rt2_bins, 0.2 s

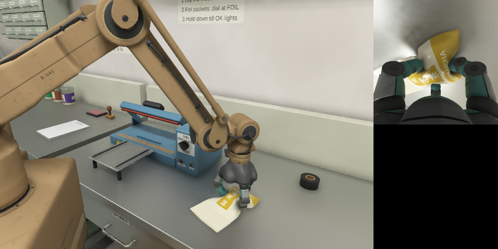R 634 90 27, 0 0 -100, 87 -49 0, 56, tips 0 -39 118, 33 19 119, -33 19 118. Camera 381 -510 501, 15 92 -36, 99 -16 0

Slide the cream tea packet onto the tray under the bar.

0 128 128 128 128 128 128 152 128 127 129 131 130 129 125 130 129
